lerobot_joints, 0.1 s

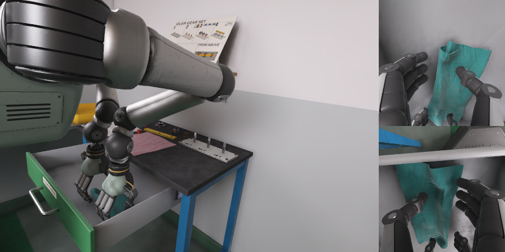R joints 86 7 -126 126 -61 -24 24, 264 -51 700, 0 0 -100, -100 -1 0, 49, tips 0 -34 145, 23 33 147, 0 33 146, -23 32 147. L joints 84 17 -125 130 -64 -28 18, 266 100 698, 1 1 -100, 100 -1 1, 50, tips 0 34 145, 23 -33 147, 0 -33 147, -23 -33 147. Torso joints 665. Base. Camera -30 -536 1153, 76 60 -25, 64 -76 11
{"right_j1.pos": 86.3, "right_j2.pos": 6.9, "right_j3.pos": -125.8, "right_j4.pos": 126.4, "right_j5.pos": -61.5, "right_j6.pos": -23.7, "right_j7.pos": 24.2, "right_grip.pos": 39, "right_thumb_x.pos": 0.0, "right_thumb_y.pos": -34.3, "right_thumb_z.pos": 145.0, "right_index_x.pos": 23.0, "right_index_y.pos": 32.9, "right_index_z.pos": 146.6, "right_middle_x.pos": 0.0, "right_middle_y.pos": 32.7, "right_middle_z.pos": 146.3, "right_ring_x.pos": -23.0, "right_ring_y.pos": 32.4, "right_ring_z.pos": 146.7, "left_j1.pos": 83.7, "left_j2.pos": 17.0, "left_j3.pos": -125.5, "left_j4.pos": 130.3, "left_j5.pos": -64.5, "left_j6.pos": -28.3, "left_j7.pos": 18.3, "left_grip.pos": 39, "left_thumb_x.pos": 0.0, "left_thumb_y.pos": 34.4, "left_thumb_z.pos": 144.9, "left_index_x.pos": 23.0, "left_index_y.pos": -32.5, "left_index_z.pos": 146.7, "left_middle_x.pos": 0.0, "left_middle_y.pos": -32.8, "left_middle_z.pos": 146.9, "left_ring_x.pos": -23.0, "left_ring_y.pos": -32.8, "left_ring_z.pos": 146.7, "t1.pos": 665.4, "forward.pos": 0.0, "left.pos": 0.0, "turn_left.pos": 0.0}

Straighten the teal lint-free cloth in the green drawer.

{"right_j1.pos": 86.2, "right_j2.pos": 6.8, "right_j3.pos": -125.8, "right_j4.pos": 126.6, "right_j5.pos": -61.6, "right_j6.pos": -23.8, "right_j7.pos": 24.6, "right_grip.pos": 39, "right_thumb_x.pos": 0.0, "right_thumb_y.pos": -34.4, "right_thumb_z.pos": 144.9, "right_index_x.pos": 23.0, "right_index_y.pos": 33.1, "right_index_z.pos": 146.5, "right_middle_x.pos": 0.0, "right_middle_y.pos": 33.1, "right_middle_z.pos": 146.0, "right_ring_x.pos": -23.0, "right_ring_y.pos": 32.7, "right_ring_z.pos": 146.8, "left_j1.pos": 83.7, "left_j2.pos": 16.9, "left_j3.pos": -125.5, "left_j4.pos": 130.5, "left_j5.pos": -64.6, "left_j6.pos": -28.4, "left_j7.pos": 18.6, "left_grip.pos": 39, "left_thumb_x.pos": 0.0, "left_thumb_y.pos": 34.5, "left_thumb_z.pos": 144.9, "left_index_x.pos": 23.0, "left_index_y.pos": -32.9, "left_index_z.pos": 146.8, "left_middle_x.pos": 0.0, "left_middle_y.pos": -33.0, "left_middle_z.pos": 146.8, "left_ring_x.pos": -23.0, "left_ring_y.pos": -32.9, "left_ring_z.pos": 146.7, "t1.pos": 665.4, "forward.pos": 0.2, "left.pos": -0.1, "turn_left.pos": 0.0}
